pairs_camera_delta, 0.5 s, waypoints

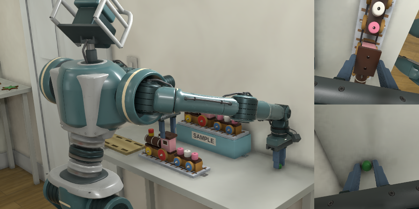R 472 230 1727, 5 96 28, -74 23 -63, 28. L 44 118 1814, 6 96 29, -74 23 -63, 47. Base. Camera 762, -6 -96 -29

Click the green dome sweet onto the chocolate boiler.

R: position x=+0 y=+6 z=+2 rotation rx=-0.3 ry=-0.1 rz=+0.1 grip=-6 | L: position x=+0 y=+6 z=+2 rotation rx=+0.1 ry=+0.0 rz=+0.0 grip=-3 | base forward=+0 left=+0 turn_left=+0.0
